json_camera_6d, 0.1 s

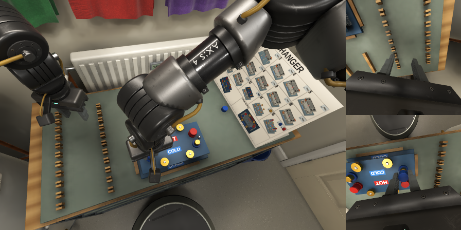R -70 121 507, -12 47 87, -91 30 -28, 25. L -304 0 514, -11 47 87, -99 -15 -5, 46. Base. Camera 638, 12 -47 -87
{"right": {"position": [-0.070, 0.121, 0.507], "rotation": [0.398, 0.828, -0.396, -0.910, 0.301, -0.284], "gripper": 0.025}, "left": {"position": [-0.304, 0.000, 0.514], "rotation": [-0.112, 0.867, -0.486, -0.987, -0.154, -0.046], "gripper": 0.046}, "base": [0.000, 0.000, 0.000]}

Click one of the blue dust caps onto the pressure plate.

{"right": {"position": [-0.072, 0.127, 0.519], "rotation": [0.397, 0.828, -0.396, -0.911, 0.300, -0.284], "gripper": 0.000}, "left": {"position": [-0.304, -0.001, 0.514], "rotation": [-0.112, 0.867, -0.486, -0.987, -0.154, -0.046], "gripper": 0.046}, "base": [0.000, 0.000, 0.000]}
